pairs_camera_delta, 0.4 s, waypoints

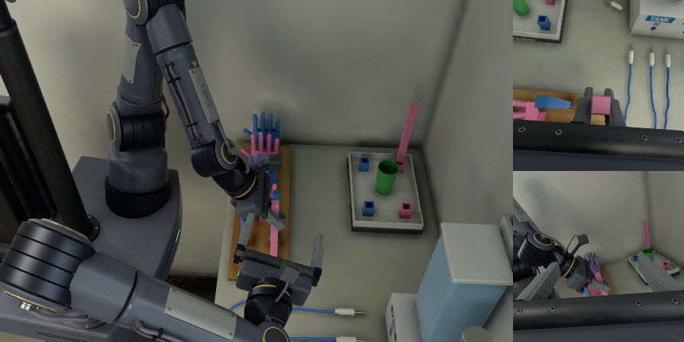R 46 103 925, 18 -67 72, 96 28 2, 110. L 49 103 1158, 58 58 57, -6 73 -68, 15. Base. Camera 1112, -1 -68 -73

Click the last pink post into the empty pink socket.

R: position x=+0 y=-1 z=+0 rotation rx=-0.1 ry=+0.0 rz=+0.0 | L: position x=+10 y=-46 z=-42 rotation rx=-0.1 ry=+0.0 rz=+0.0 grip=-15 | base forward=+0 left=+0 turn_left=+0.0
